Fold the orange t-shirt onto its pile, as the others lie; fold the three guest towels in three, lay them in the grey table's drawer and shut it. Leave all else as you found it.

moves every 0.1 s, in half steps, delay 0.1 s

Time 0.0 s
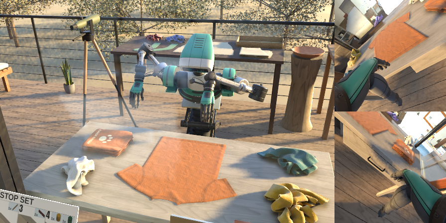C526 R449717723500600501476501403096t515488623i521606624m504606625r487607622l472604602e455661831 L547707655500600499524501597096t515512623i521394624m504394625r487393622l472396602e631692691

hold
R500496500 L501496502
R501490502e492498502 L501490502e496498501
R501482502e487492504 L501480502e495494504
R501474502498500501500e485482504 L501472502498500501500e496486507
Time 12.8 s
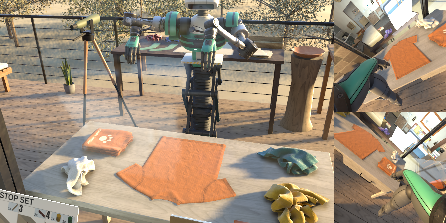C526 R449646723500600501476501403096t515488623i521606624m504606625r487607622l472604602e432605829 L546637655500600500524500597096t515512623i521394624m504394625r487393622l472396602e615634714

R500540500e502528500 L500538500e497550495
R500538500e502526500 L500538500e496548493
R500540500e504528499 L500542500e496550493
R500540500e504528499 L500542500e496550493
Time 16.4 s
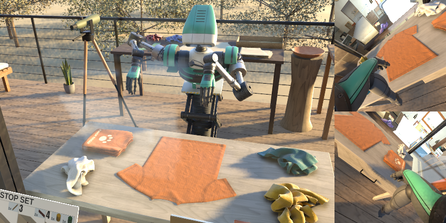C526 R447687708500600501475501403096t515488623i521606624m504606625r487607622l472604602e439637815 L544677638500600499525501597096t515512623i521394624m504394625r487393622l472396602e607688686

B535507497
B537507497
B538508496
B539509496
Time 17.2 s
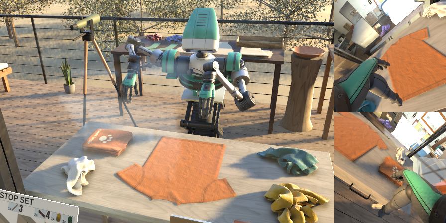C526 R444687678500600501473501404096t515488623i521606624m504606625r487607622l472604602e438637788 L540677606500600499527501596096t515512623i521394624m504394625r487393622l472396602e603688655

B544509496
B543509496
B542509496
B542509496
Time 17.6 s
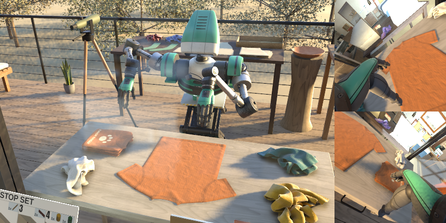C526 R442687660500600501472501404096t515488623i521606624m504606625r487607622l472604602e436637770 L536677587500600499528501596096t515512623i521394624m504394625r487393622l472396602e601688636

B541509496
B539509497
B537508497
B536508497
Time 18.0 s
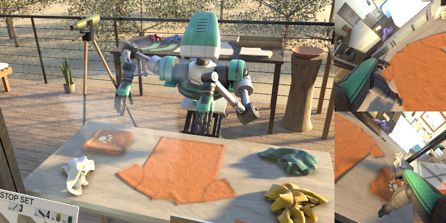C526 R439687642500600501471501404096t515488623i521606624m504606625r487607622l472604602e435637749 L533678568500600499529501596096t515512623i521394624m504394625r487393622l472396602e598688613

B534507496
B531507497
B528506497
B525505498
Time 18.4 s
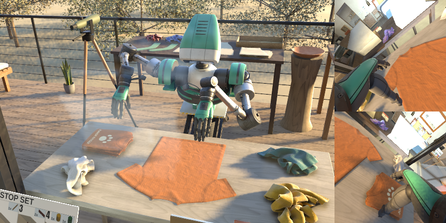C526 R437687629500600501470501405096t515488623i521606624m504606625r487607622l472604602e434637737 L530678554500600499530501595096t515512623i521394624m504394625r487393622l472396602e595688599

B522505498
B519504498
B516503498
B513503499
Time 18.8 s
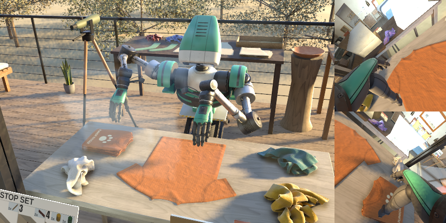C526 R436687621500600501469501405096t515488623i521606624m504606625r487607622l472604602e434637729 L529678546500600499531501595096t515512623i521394624m504394625r487393622l472396602e594688590

B509502500
B505501500
hold
hold
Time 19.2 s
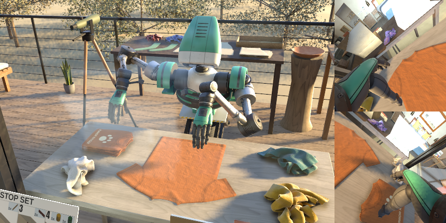C526 R436687618500600501469501405096t515488623i521606624m504606625r487607622l472604602e433637726 L528678543500600499531501595096t515512623i521394624m504394625r487393622l472396602e593688587

hold
hold
hold
R508502498500496500500t500504501i500497501m500496500r500496500l500497502 L503500497500502500500t500497501i500503501m500504500r500504500l500503502
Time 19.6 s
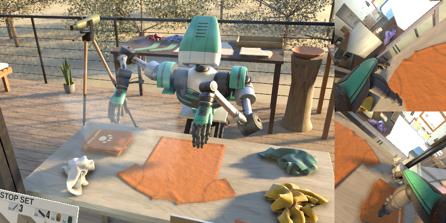C526 R436687619500600501469501405096t515488623i521606624m504606625r487607622l472604602e433637726 L528677543500600499531501595096t515512623i521394624m504394625r487393622l472396602e594688587

R518502496500494500500t500509501i500491501m500491500r500491500l500493504 L505502496498506501500t500491501i500509501m500509500r500510500l500507504
R527506493500490500500t500510501i500489501m500488500r500488500l500491504 L509504495497510499500t500488501i500511501m500512500r500512500l500509504
R532508489500488500500t500513500i500488500m500488500r500488500l501491504 L512504492497512499500t500489500i500512500m500512500r500512500l501509504
R542510486500484500500t500512500i500489500m500488500r500488500l501492503 L515506489497514499500t500489500i500511500m500512500r500512500l501508503
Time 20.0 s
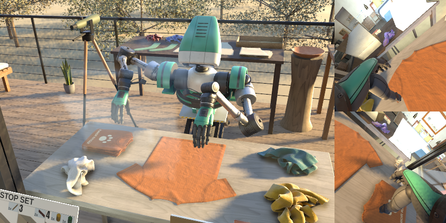C526 R441689617500600501476501403079t515500624i521593626m504594625r488594622l472595607e432639724 L530678542500600498537502593078t515500624i521407626m504406625r488406622l472405607e596689588

R549512484500480500500t500512500i500489500m500488500r500488500l500491502 L517508488496516499500t500488500i500511500m500512500r500512500l500509502
R557514481500476500500t500513500i500489500m500488500r500488500l500487501 L518510486496520499500t500487500i500511500m500512500r500512500l500509501
R567516480500474500500t500512500i500489500m500488500r500488500l500487500 L520512483496524499500t500499500i500499500m499500500r500505500
R575520478498470501500t500506500i500493500m500493500r500495500l500495500 L524518482496526499500t500489499i500505499m500502499r500504500l500506500
